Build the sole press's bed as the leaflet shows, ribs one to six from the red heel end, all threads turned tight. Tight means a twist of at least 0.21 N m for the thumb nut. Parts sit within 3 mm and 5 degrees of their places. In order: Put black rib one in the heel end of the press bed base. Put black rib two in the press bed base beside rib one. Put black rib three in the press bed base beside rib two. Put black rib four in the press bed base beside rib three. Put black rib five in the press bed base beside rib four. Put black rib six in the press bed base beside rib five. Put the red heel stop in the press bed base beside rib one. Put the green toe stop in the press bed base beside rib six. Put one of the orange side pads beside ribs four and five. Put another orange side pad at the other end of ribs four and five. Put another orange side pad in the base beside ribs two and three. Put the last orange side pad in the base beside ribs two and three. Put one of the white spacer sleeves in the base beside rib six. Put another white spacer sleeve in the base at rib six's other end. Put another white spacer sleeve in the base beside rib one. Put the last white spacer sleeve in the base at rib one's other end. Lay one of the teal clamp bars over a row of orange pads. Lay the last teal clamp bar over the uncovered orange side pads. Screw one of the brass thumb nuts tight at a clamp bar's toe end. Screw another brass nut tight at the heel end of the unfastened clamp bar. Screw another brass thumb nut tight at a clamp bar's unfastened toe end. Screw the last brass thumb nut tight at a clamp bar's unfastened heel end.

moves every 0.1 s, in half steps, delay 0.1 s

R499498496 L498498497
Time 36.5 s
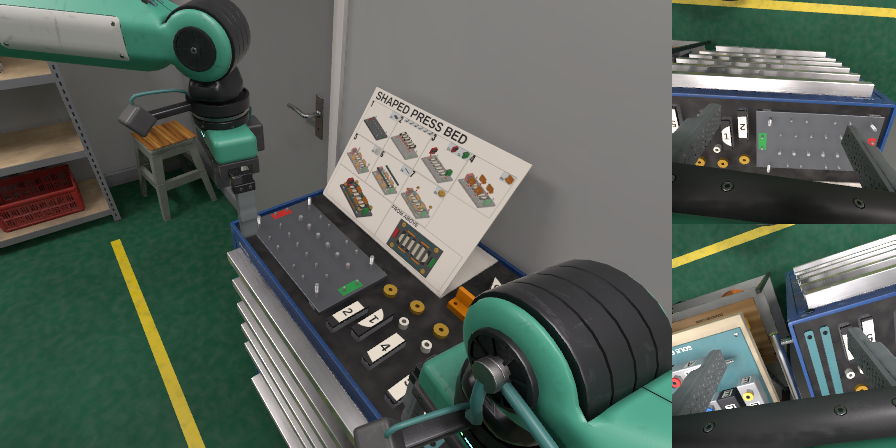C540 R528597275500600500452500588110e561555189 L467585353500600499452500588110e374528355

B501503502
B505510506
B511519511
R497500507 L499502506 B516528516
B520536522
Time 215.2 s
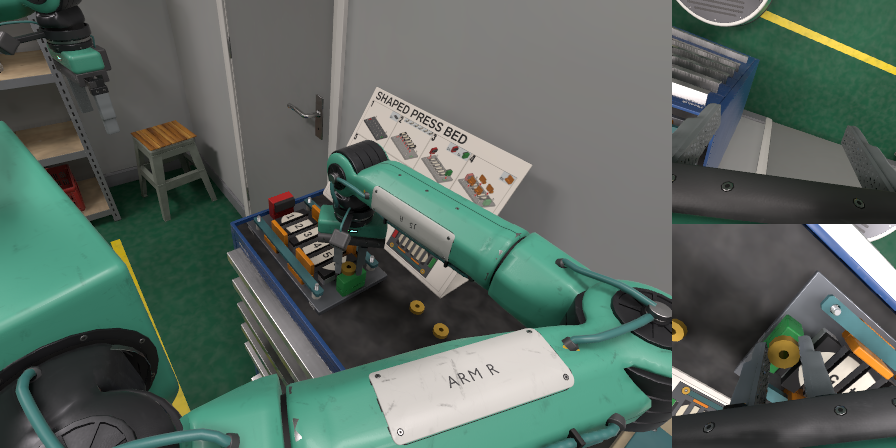C540 R505630367500600500400500493027e562572294 L391584414500600499428500569110e301548411

R436512489501428503500
R459520492502456501500e492506523
R483524493500480500500
R496514495
hold
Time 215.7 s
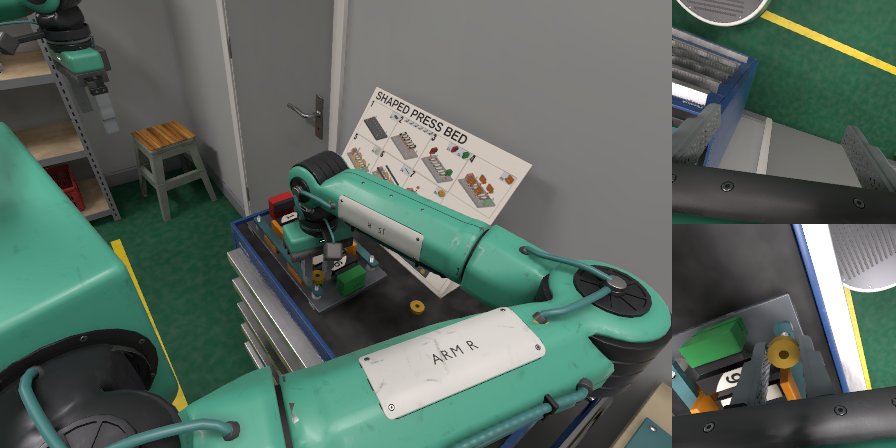C540 R495635365500600499410499457027e560573299 L391584414500600499428501569110e301548410

hold
hold
R499502497
R499506497502502501500
R501508498502510501500
R502508497500518500500
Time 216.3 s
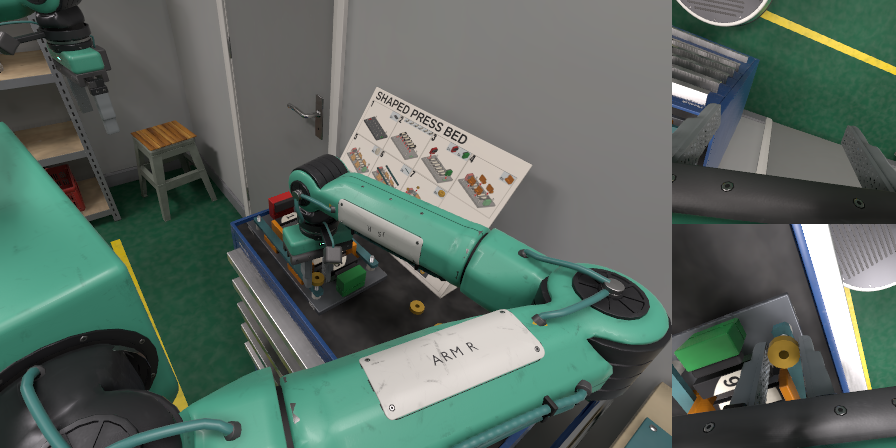C540 R495636366499600500408499460027e561575299 L391584414500600499428501569110e301548410

R501506496501522498500
R499506497501522498500
R499506497500522500500
R499506497500528500504
R501502498500562500500
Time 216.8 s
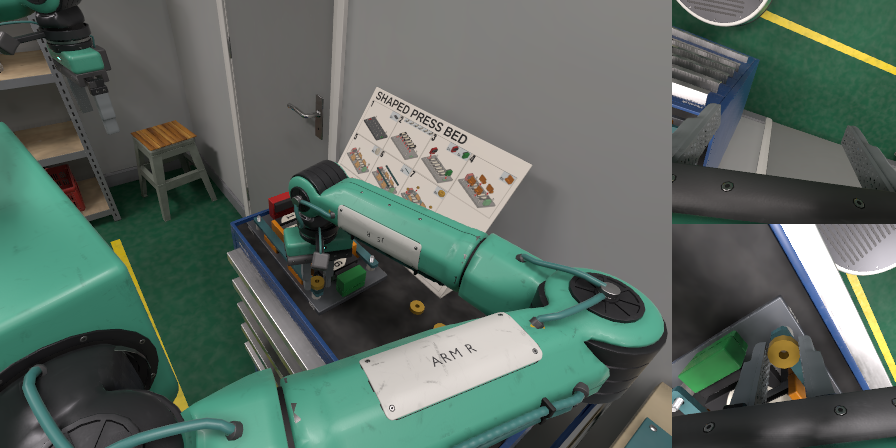C540 R495638365500600500402500479027e561576299 L391584414500600499428501569110e301548410

R501500498500596500500
R501500498500612500500
R501500498500614500500e501500498
R499500497501614498500
R499500497501614498500
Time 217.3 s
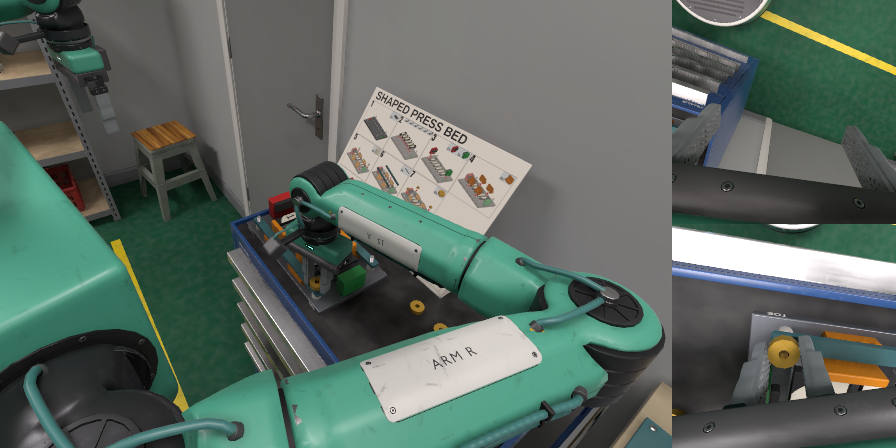C540 R495639365499600500425499567027e561577299 L391584414500600499428500569110e301548410

R499500497500616500500
R499500497500616500500
R499500497500614500500
R499500497500614500500e499500502
R499500497500614500500
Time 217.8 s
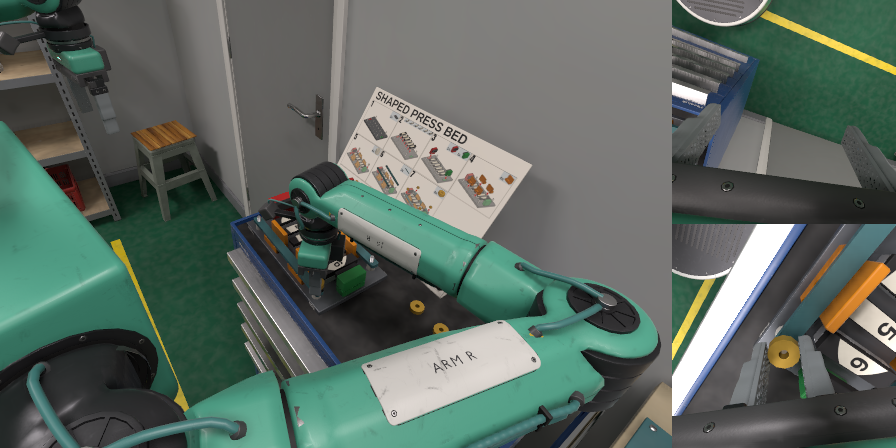C540 R495639365500600500536500593027e561579299 L391584414500600499428500569110e301548411

R499498497500614500500
R499498497500616500500
R499498497500616500500
R499498497498614499500e497504505
R499498497498614499500
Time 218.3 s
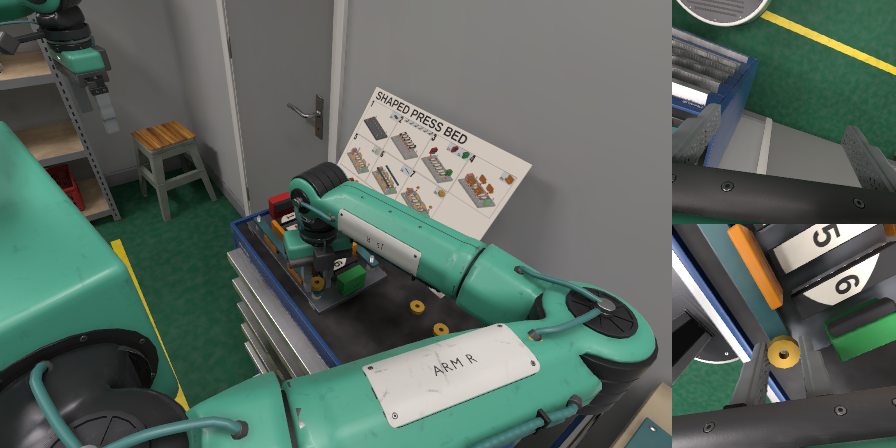C540 R495639365500600500600501510027e561581299 L391584414500600499428500569110e300548411

R498498499501614498500
R498498499501616498500e498504503
R499498497501614498500
R501498498501614498500
R501498498498616499500e502502501
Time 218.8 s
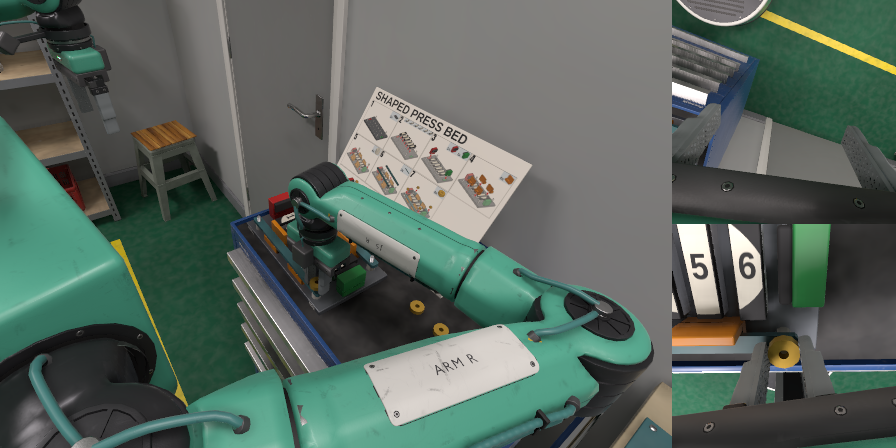C540 R495639365500600500554500416027e560582299 L391584414500600499428501569110e300548411

R501498498500616500500
R501498498500614500500
R501498498500606500500
R501498498499566497500
R501498498498522499500
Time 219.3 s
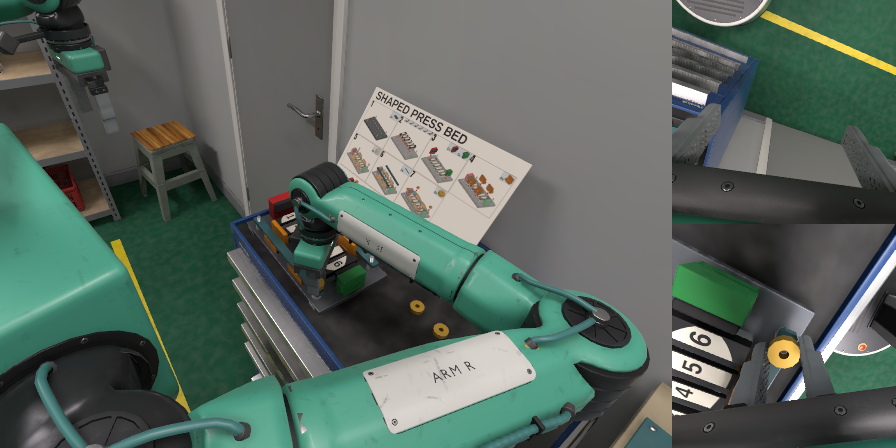C540 R495639365499600500466500406027e561584299 L391584414500600499428500569110e301548410

R499498497500504500500
hold
hold
R501494498502450501510
R501492498502400501508
R499492497500384500500e503486499
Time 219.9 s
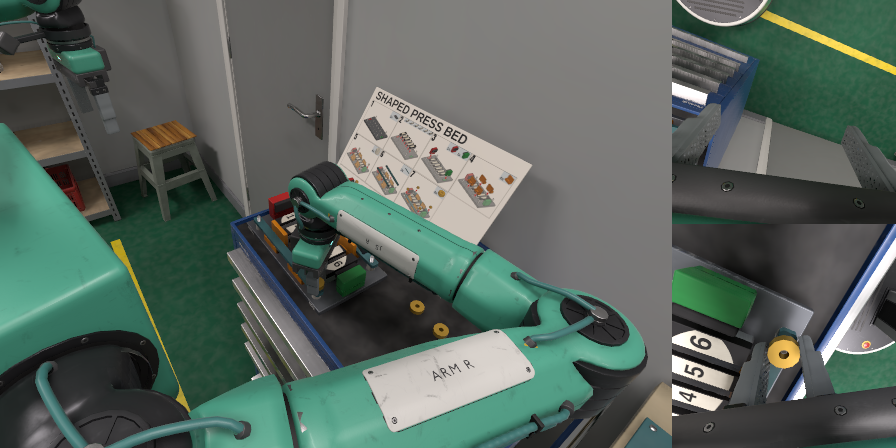C540 R495639365500600500477500403035e560584299 L391584414500600499428500569110e301548410

R498496496500384500500e499486502
R499498497500382500500
R501500496500384500500
R501502496499384502500
R501498498501384503500
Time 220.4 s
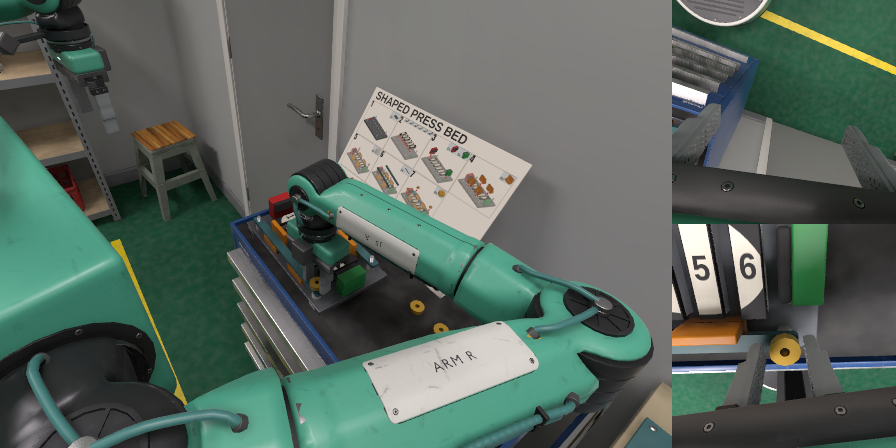C540 R495638365500600500577500437035e560581299 L391584414500600499428501569110e300548411

R501498498502384501500
R501498496502384501500
R499498497500384500500
R499498497500384500500e501488503
R499498497500382500500
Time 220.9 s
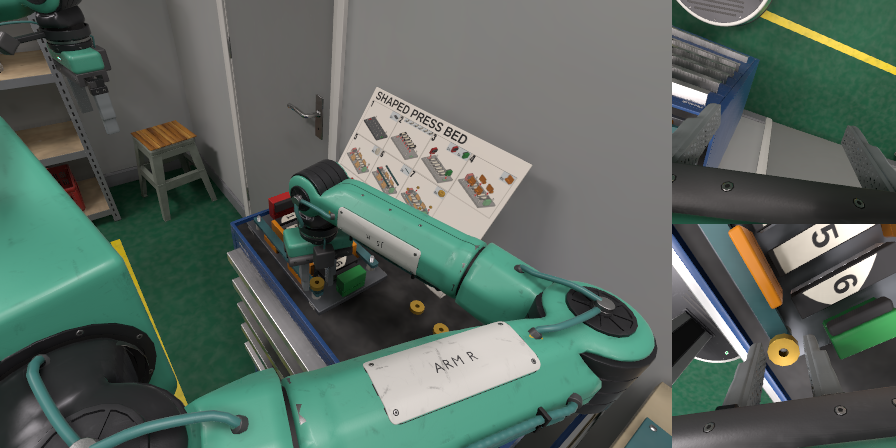C540 R495638365500600500586500552035e560579299 L391584414500600499428500569110e301548411

R499498497500384500500
R499496497501384503500
R501498496499384502500
R502500497500384500500e499494502
R499500497500384500500
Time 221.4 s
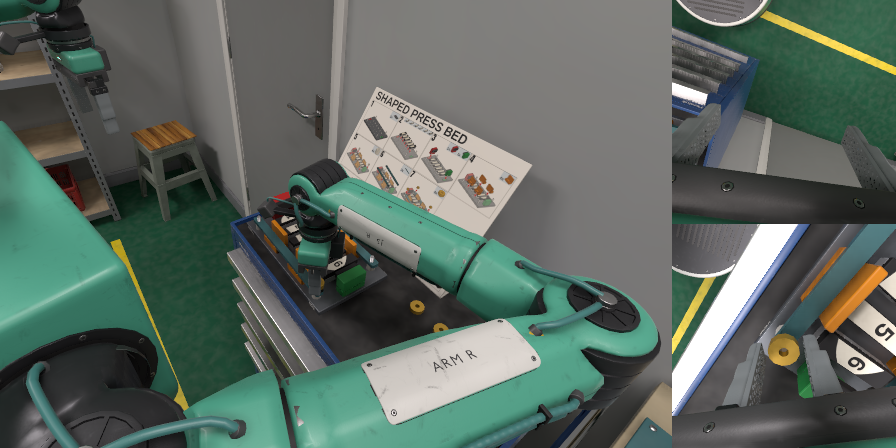C540 R495637365500600500502500600035e561579299 L391584414500600499428500569110e301548411

R499498497502384501500
R499498497501384503500
R501498498500384500500
R501498498500382500500e499488504
R499498497500382500500
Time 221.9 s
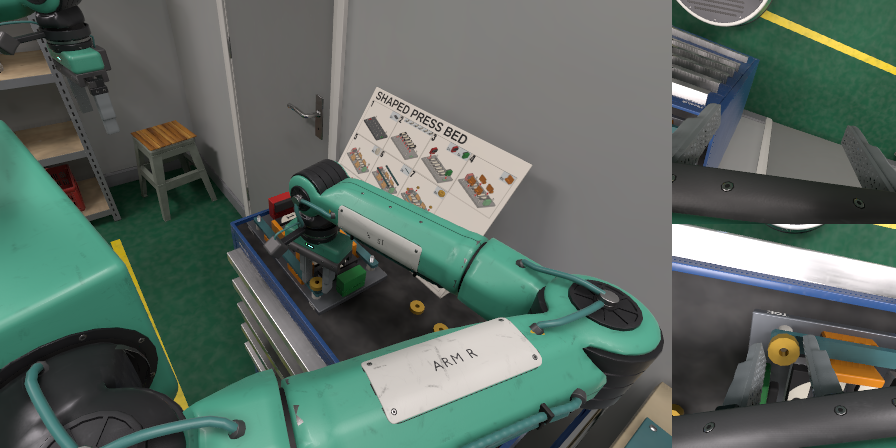C540 R495638365500600500411500546035e561578299 L391584414500600499428501569110e301548411

R499498497500400500486
R501498496500482500500
R501498496500572500500
R499500497500610500500
R499500497500616500500
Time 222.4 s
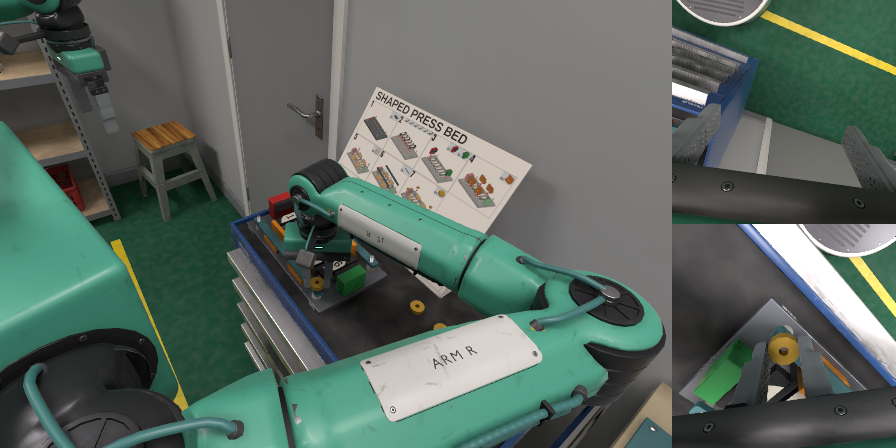C540 R495637365500600500402500520026e561577299 L391584414500600499428501569110e301548411

R499500497500616500500e499500502
R499500497500618500500
R499500497501618498500
R499500497501616498500
R499500497500616500500e499502502
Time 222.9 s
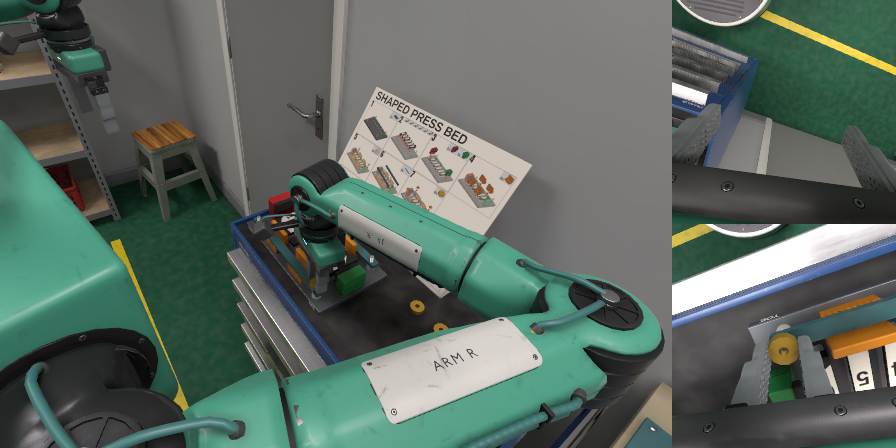C540 R495637365500600500476500597026e561578299 L391584414500600499428500569110e301548411

R499500497500616500500
R499500497500618500500
R499500497500616500500
R499500497500616500500
R499500497500618500500e499498502
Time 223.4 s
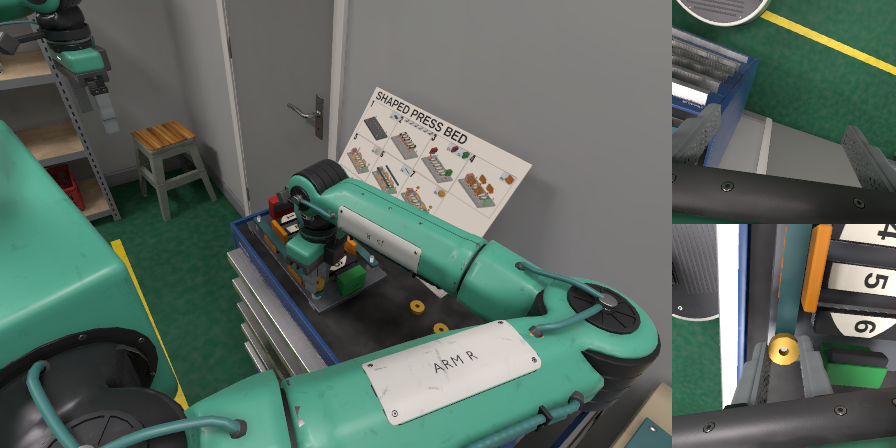C540 R495638365500600500577500564026e561580299 L391584414500600499428501569110e301548411

R499500497500616500500
R499500497498616499500
R501500498498618499500
R501500498501618498500
R501500498501616498500
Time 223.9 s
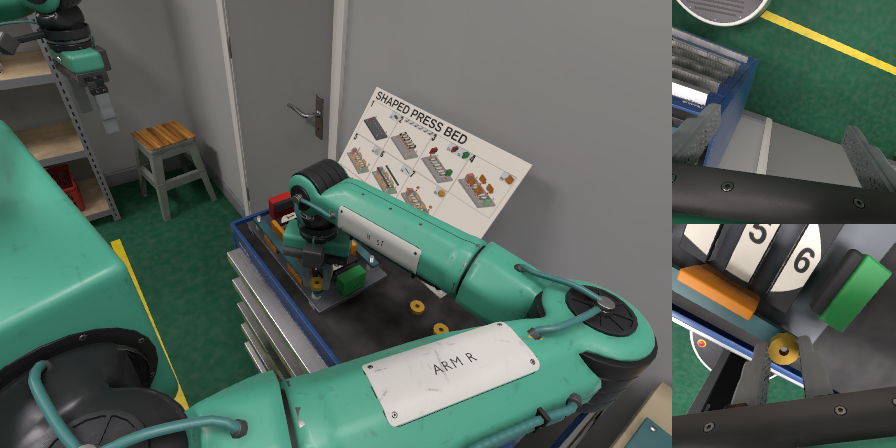C540 R495638365499600499595501469026e561580299 L391584414500600499428501569110e301548411

R501500498501616498500
R501500498498618499500e498504503
R501500498498616499500
R501500498501616498500
R501500498501608498500e498502503
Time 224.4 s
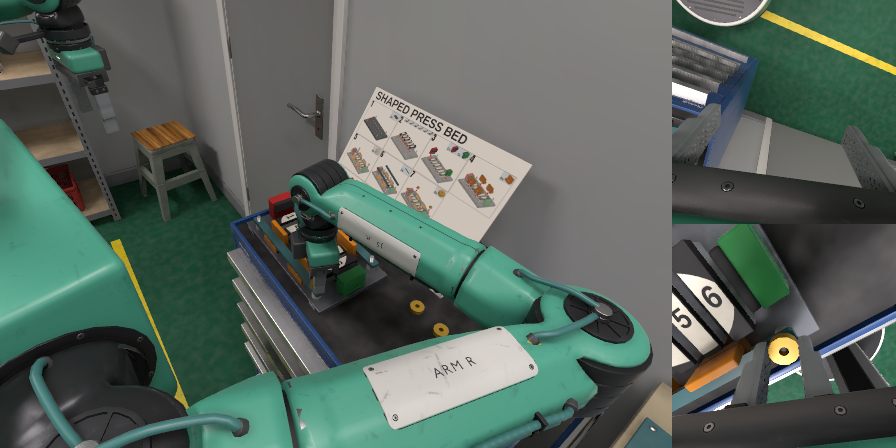C540 R495638365499600500503500400026e560583299 L391584414500600499428501569110e301548411

R501500498500568500500
hold
hold
R499500497500500500500
hold
hold
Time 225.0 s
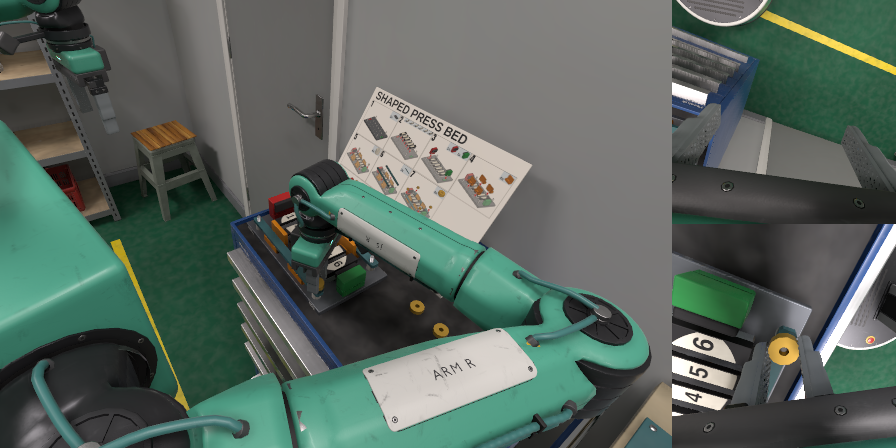C540 R495638365499600500462500407026e560583299 L391584414500600499428500569110e301548411

R501500498500450500510
R501500498500400500509
R499498497500384500500
R499498497502384501500
R501498496502384501500e501488498
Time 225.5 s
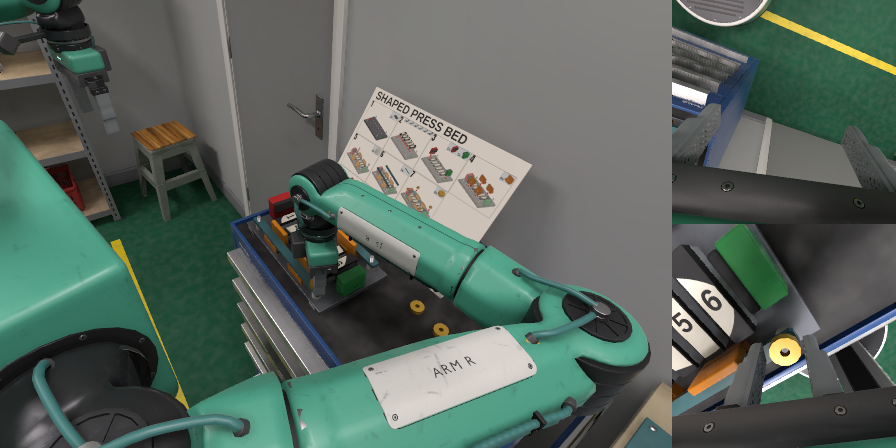C540 R495638366500600500532500405035e560582299 L391584414500600499428501569110e301548411

R501498496500382500500
R499498497500384500500
R499498497502384501500
R499498497502384501500
R499498497500384500500e498494503
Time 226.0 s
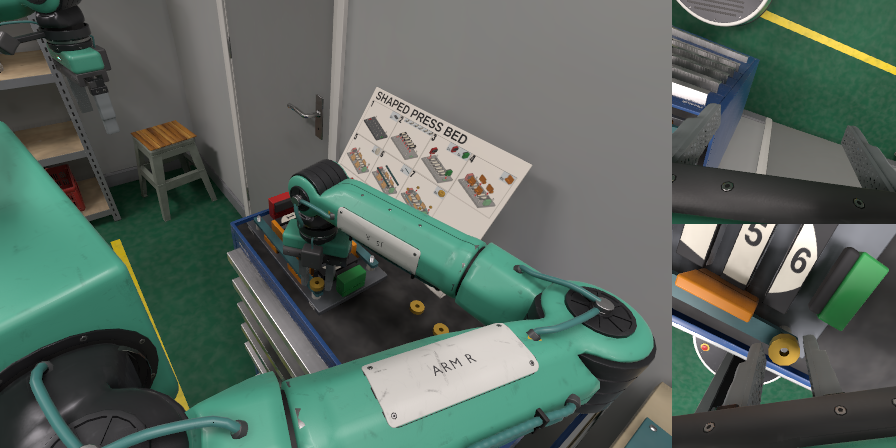C540 R495638365500600500600500498035e561581299 L391584414500600499428501569110e301548410

R499500497500382500500
R499500497499382502500
R501500496499384502500
R501498498502384501500
R499498497502384501500
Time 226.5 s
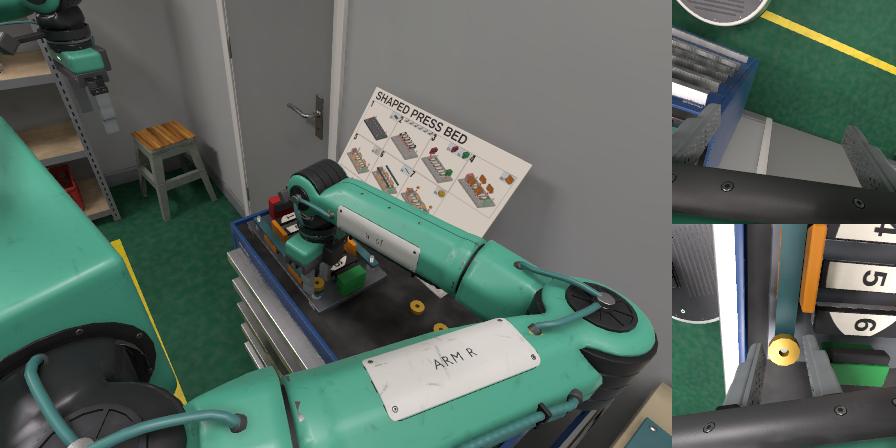C540 R495638365500600500555500584035e560579299 L391584414500600499428501569110e300548411

R501498496500384500500e501490503
R499498497500384500500
R499498497500384500500
R501496498500382500500
R501500496499384502500e501492498
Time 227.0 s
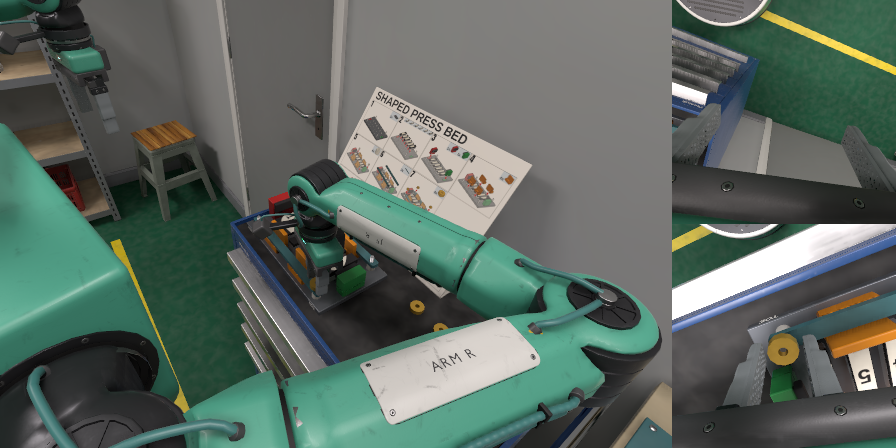C540 R495638365500600500439500579035e561578299 L391584414500600499428500569110e301548410

R499500497499384502500
R499498497500382500500
R499500497500384500500
R501498498502400501486
R499498497500482500500
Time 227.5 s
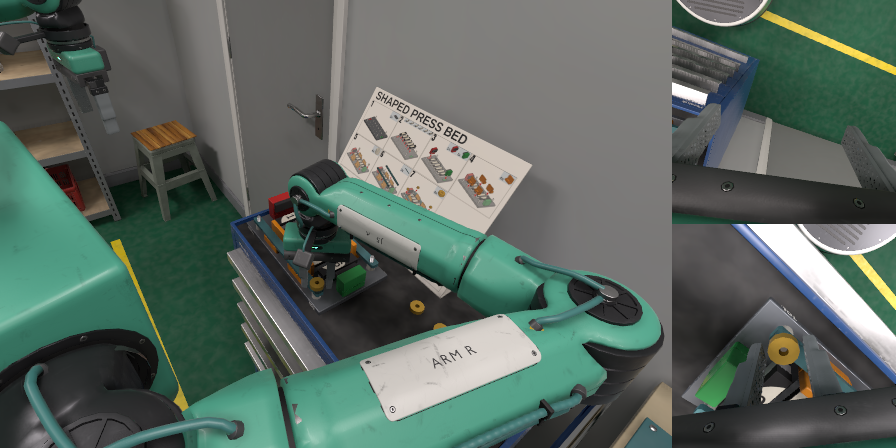C540 R495638366500600500401500484028e561577299 L391584414500600499428501569110e301548411

R501498496500572500500e500496500
R501500496500610500500
R499500497500618500500
R499500497500618500500
R499500497500616500500
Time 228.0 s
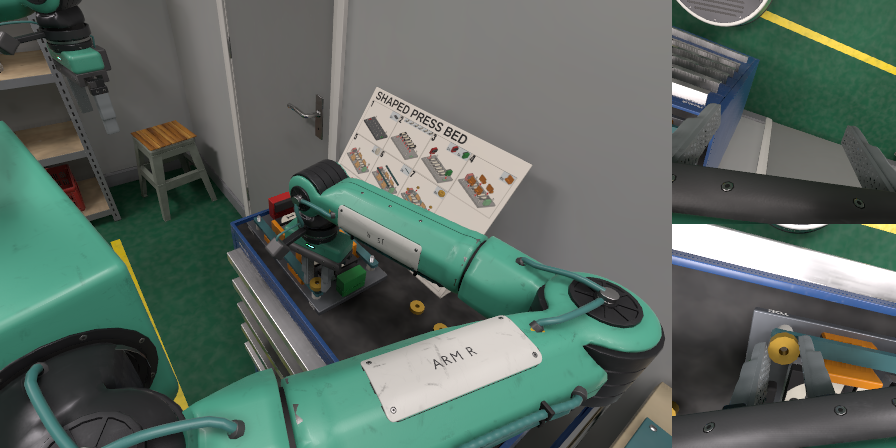C540 R495638365500600500428500570027e561578299 L391584414500600499428500569110e301548411

R499500497500616500500e499500502
R499500497500618500500
R499500497498616499500
R499500497498616499500
R498500499501616498500
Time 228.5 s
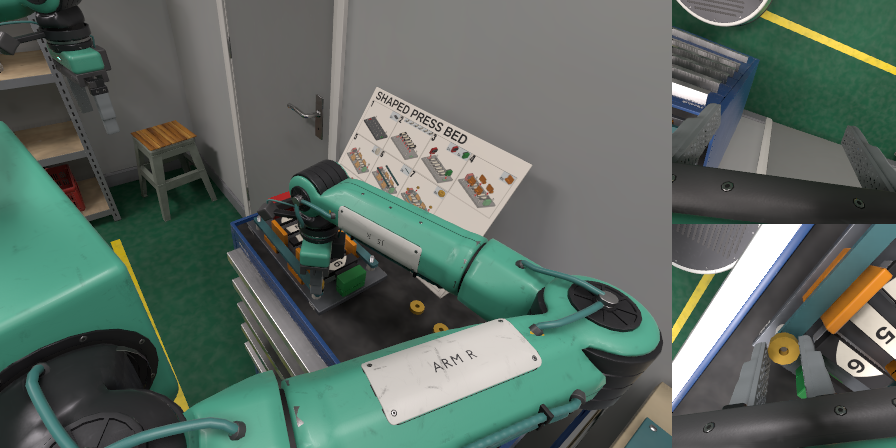C540 R495638365500600500531501595027e561579299 L391584414500600499428500569110e301548411

R498500499501616498500
R498500499500618500500e499504502
R498500499501618498500
R498500499501616498500
R500500500501616498500
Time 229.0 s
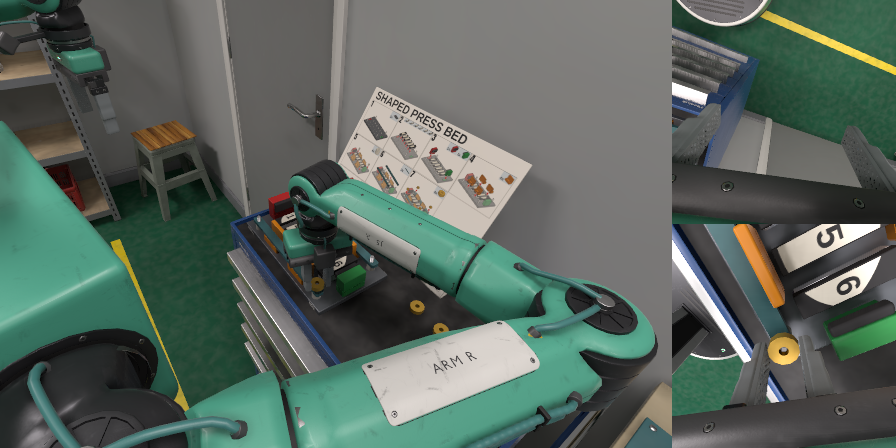C540 R495638365500600499599500513027e560580299 L391584414500600499428500569110e301548411

R500500500501616498500e499504502
R500500500501616498500
R500500500501616498500
R501500498501618498500e501502498
R501500498501616498500
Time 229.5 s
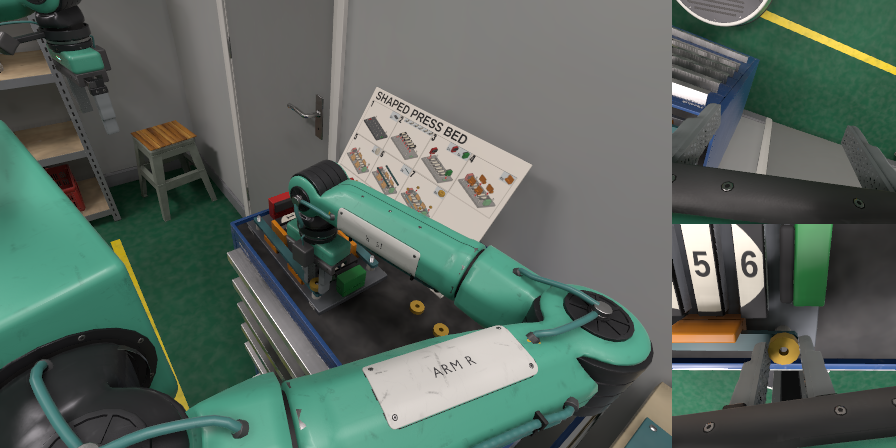C540 R495638365499600500555500417027e561581299 L391584414500600499428500569110e301548411

R501500498501616498500
R501500498500618500500
R501500498500610500500
R501498498500566500500
R501498498500522500500
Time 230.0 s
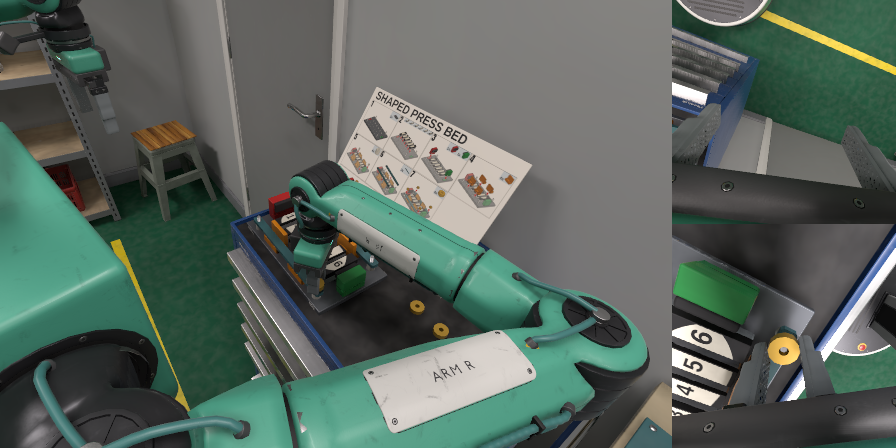C540 R495638365499600500464500407027e560584299 L391584414500600499428501569110e301548411

hold
hold
R502498497500450500510
R502498497500400500508e498488503
R501498498500384500500
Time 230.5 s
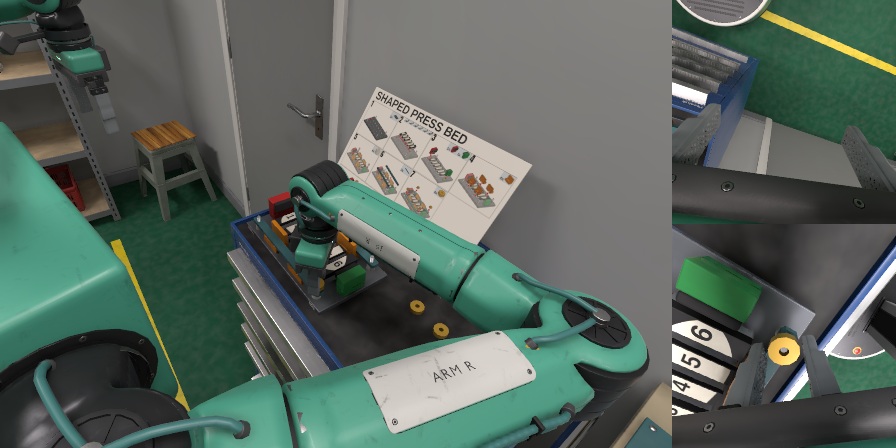C540 R495638365499600500488500401037e560584299 L391584414500600499428501569110e301548411

R499500497500384500500
R498500496500384500500
R499498497502382501500
R501498496502384501500
R501498496500384500500e503486499
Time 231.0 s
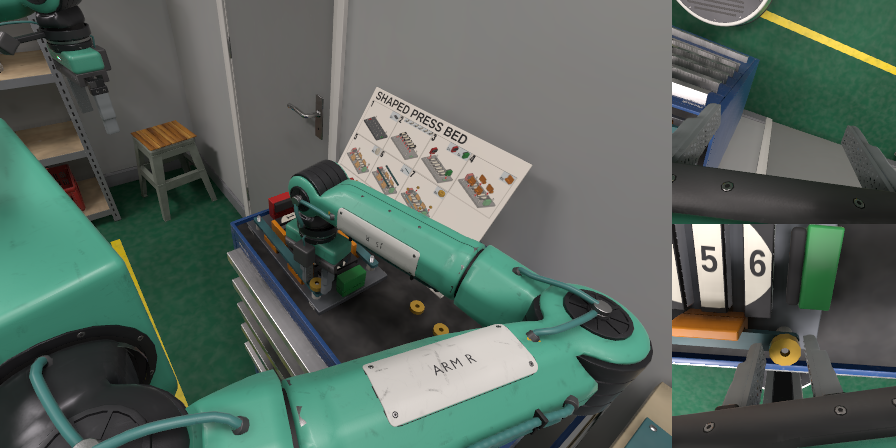C540 R495638365499600500584500446035e560582299 L391584414500600499428501569110e301548411

R499498497500384500500
R498498499500384500500
R501498498502382501500
R502500497501384503500
R501500496499384502500e499494502
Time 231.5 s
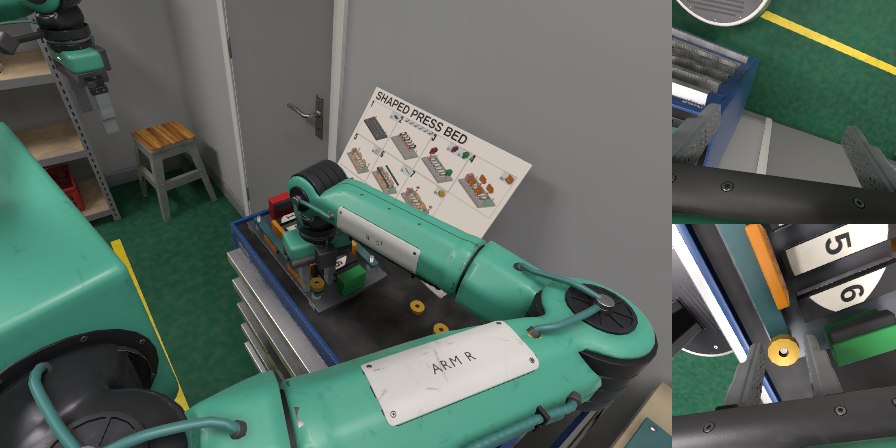C540 R495638365499600500579500561035e561580299 L391584414500600499428501569110e301548410

R499498497500384500500
R499498497500384500500
R499500497500382500500
R499498497502384501500
R499498497501384503500e500492500
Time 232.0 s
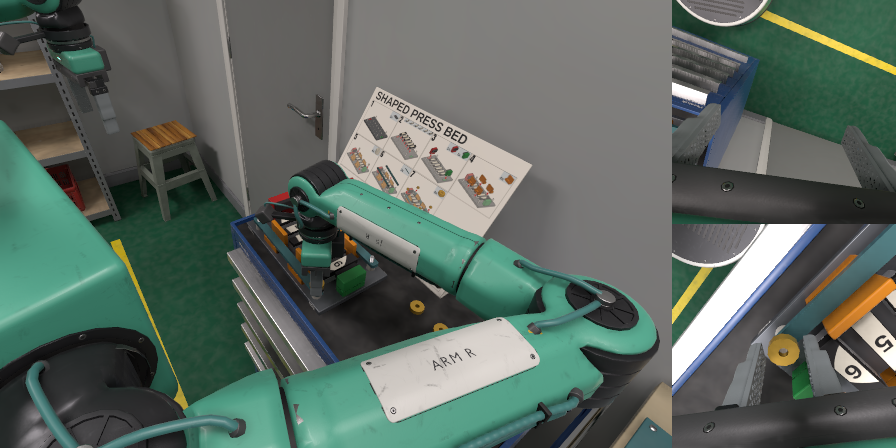C540 R495638365500600500490500600035e560579299 L391584414500600499428501569110e301548411

R499498497500384500500
R501498498500384500500
R499498497500384500500
R499498497500384500500
R501500496500384500500e499496502
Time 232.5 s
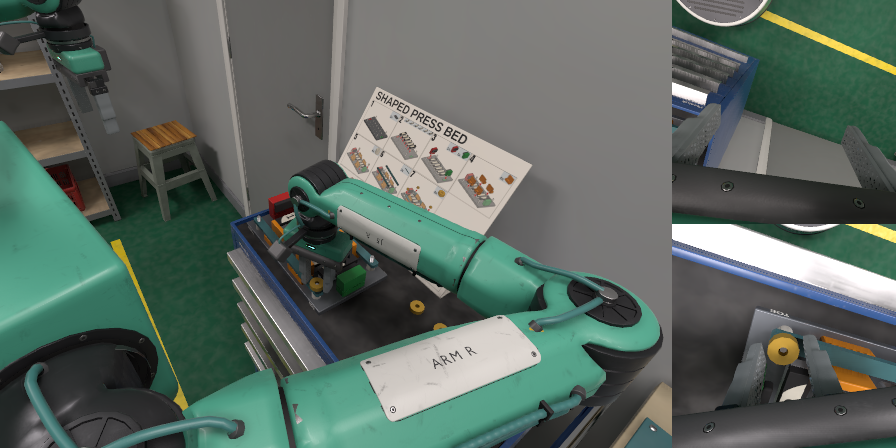C540 R495638365500600500406500535035e561577299 L391584414500600499428501569110e301548411

R501500496499400502486
R499498497500482500500
R501498498500570500500
R499498497500610500500e500500500
R499498497501618498500
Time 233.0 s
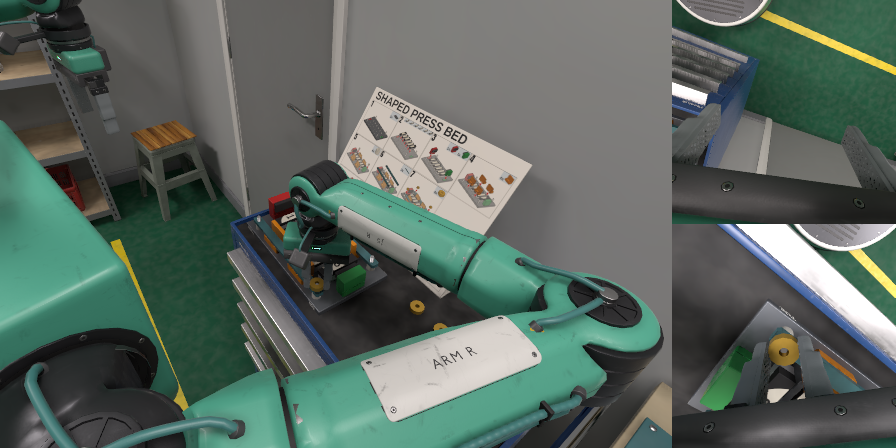C540 R495638365499600499402500520026e561578299 L391584414500600499428501569110e301548411

R499498497501616498495
R499498497500616500500
R499498497500616500500e499500502
R499498497500616500500
R499498497501618498500
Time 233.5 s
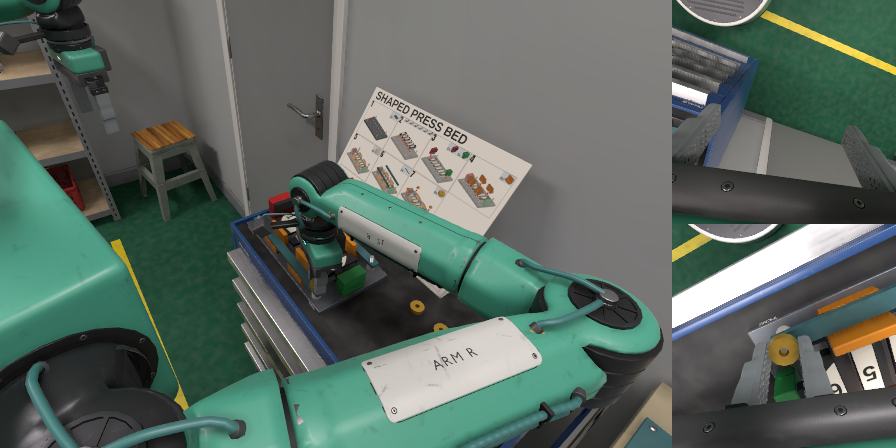C540 R495638365499600500475500597026e561578299 L391584414500600499428500569110e301548411

R499498497501618498500
R499498497500616500500
R499498497500616500500e499502502
R499498497500616500500
R499498497500616500500
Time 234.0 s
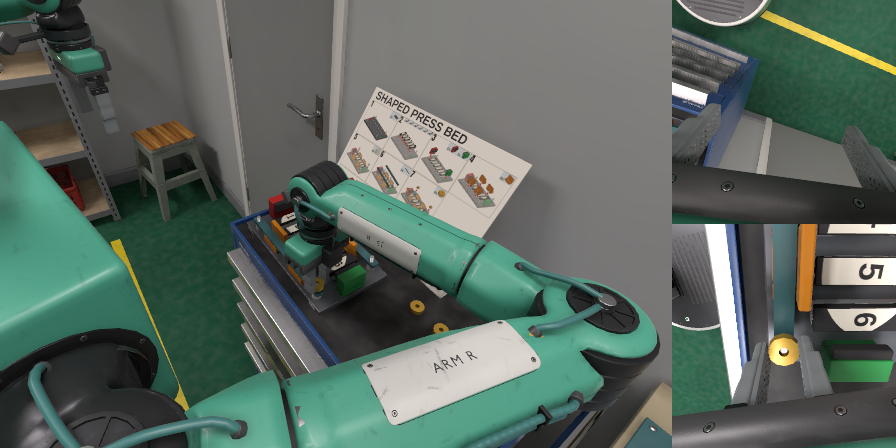C540 R495638365500600500577500564026e561579299 L391584414500600499428500569110e301548411

R499498497500618500500
R499498497498618499500
R499498497498616499500e497502505
R499498497501616498500
R499498497501616498500
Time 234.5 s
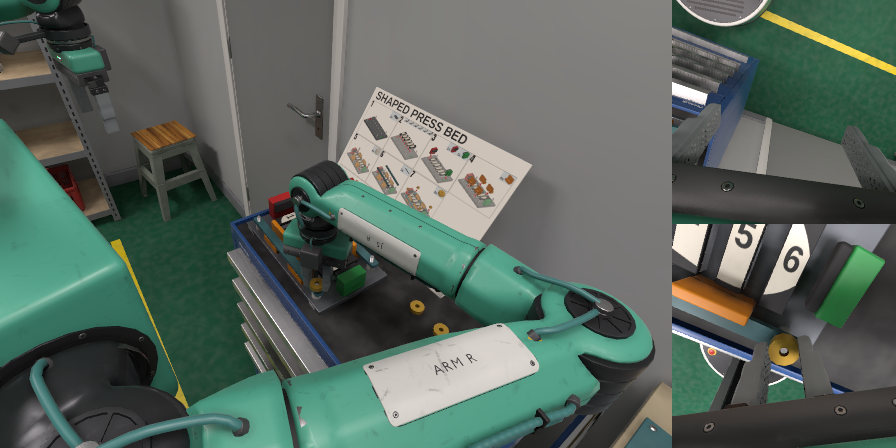C540 R495638365499600500586500449026e560581299 L391584414500600499428500569110e300548411

R499498497500616500500e499504502
R499498497500618500500
R499500497498618499500
R499500497498616499500
R499498497500608500500
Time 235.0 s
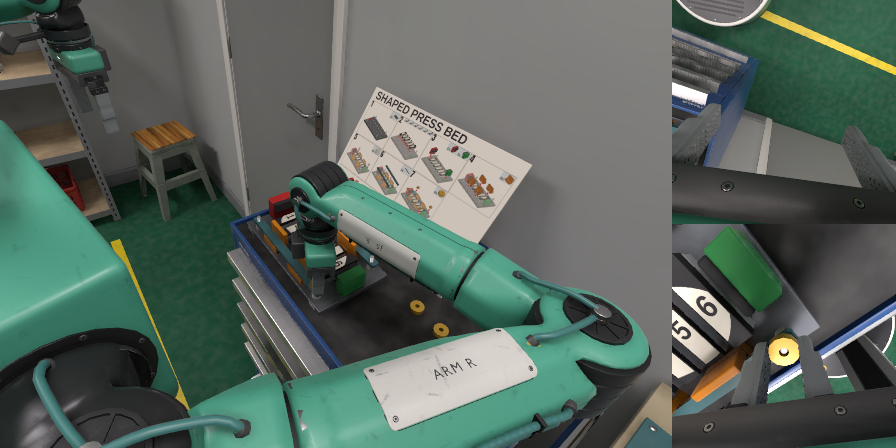C540 R495638365500600500502500400026e560583299 L391584414500600499428500569110e301548411

R499498497500566500500
R499498497500524500500e498498503
hold
hold
R499498497500452500510
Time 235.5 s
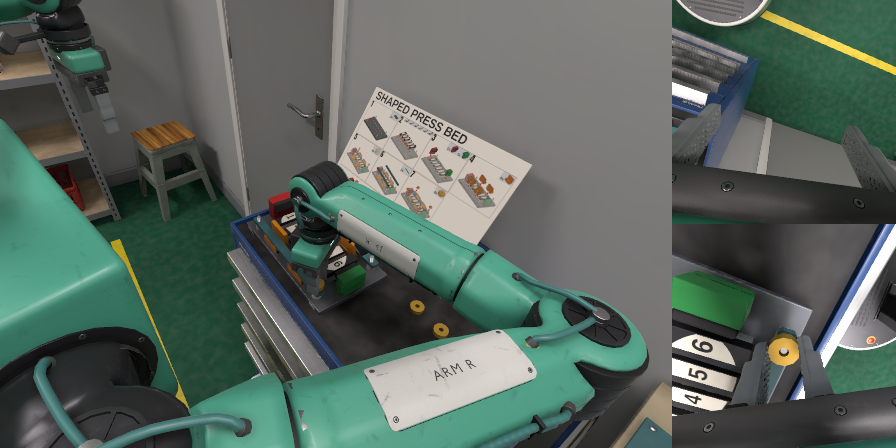C540 R495638365499600500462500407026e560584299 L391584414500600499428500569110e301548411

R499498497500406500509
R501500498500390500500
R501500498500390500500e503488499
R499498497502390501500
R501498496500390500500
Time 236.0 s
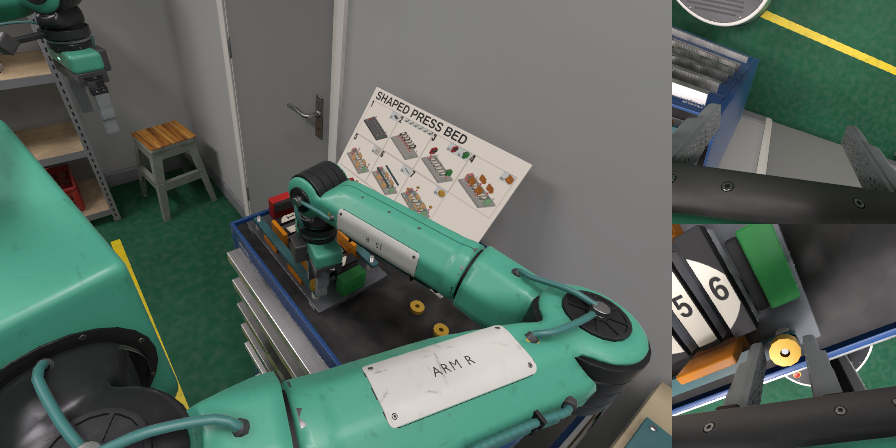C540 R495638366500600500557500418035e560582299 L391584414500600499428501569110e301548411

R501498496500392500500
R499498497500390500500
R499498497499390502500
R499498497499390502500e499492502
R499498497502390501500
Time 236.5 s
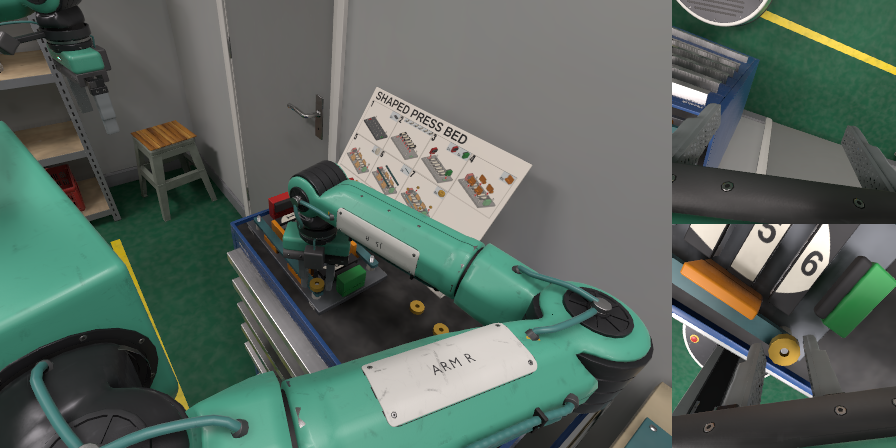C540 R495638365500600499600500498035e560581299 L391584414500600499428501569110e301548411

R499500497502390501500
R501502496500390500500
R501498498500392500500
R501498498499390502500
R499498497499390502500
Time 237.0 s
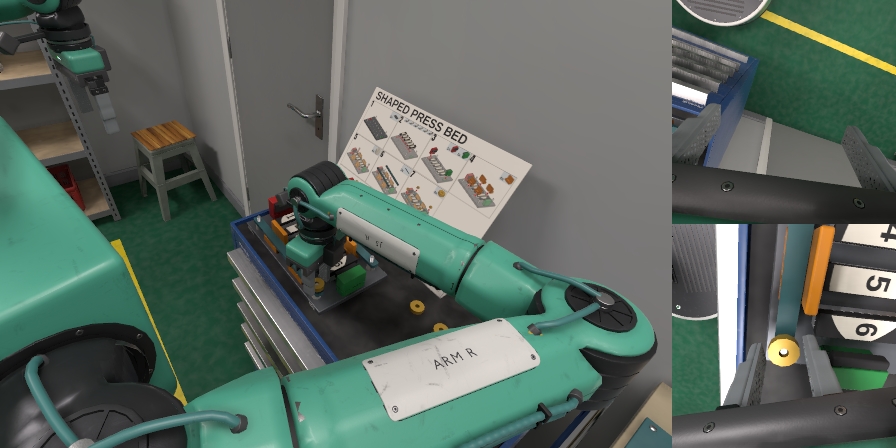C540 R495638365500600500551500586035e560580299 L391584414500600499428501569110e301548411

R499498497502390501500e499492502
R499498497502390501500
R501498496500390500500
R501498496500390500500
R499498497499390502500
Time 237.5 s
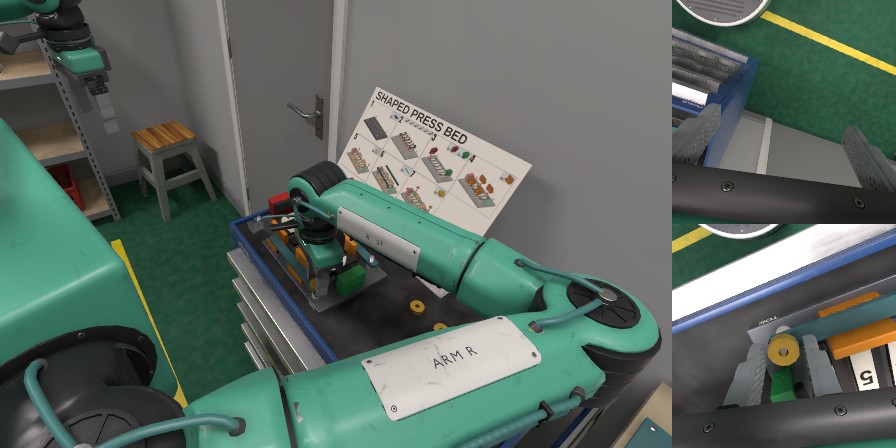C540 R495638365500600500441500581035e561578299 L391584414500600499428500569110e301548411

R499498497499390502500
R501498498500390500500e502490501
R501500498502390501500
R499498497500390500500
R501498496500398500500
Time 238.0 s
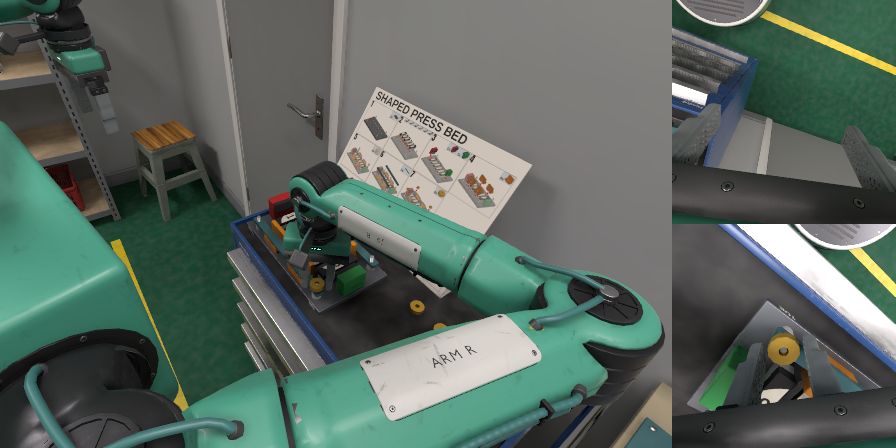C540 R495638366499600500400499499035e561577299 L391584414500600499428501569110e301549411

R499500497500436500500
hold
R499498497500498500500
hold
R501498496500500500483
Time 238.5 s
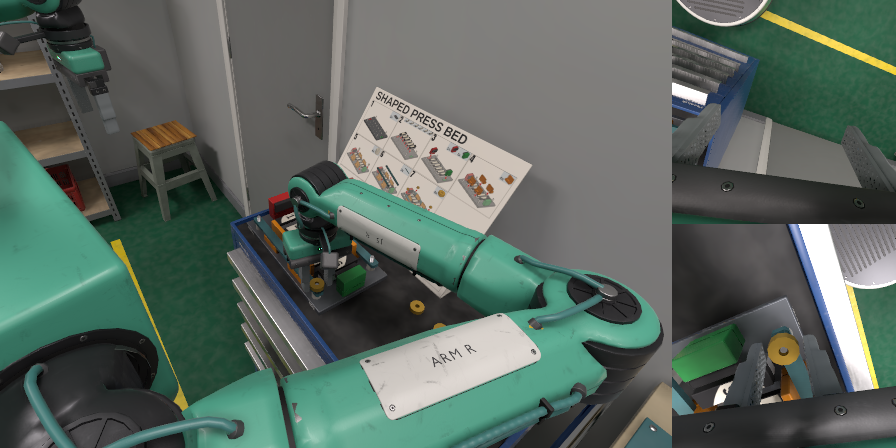C540 R495638365500600500408500461035e560577300 L391584414500600499428501569110e301548411

hold
hold
hold
R499498497500508500500
R499498497500548500500
R499498497500590500500e500498500
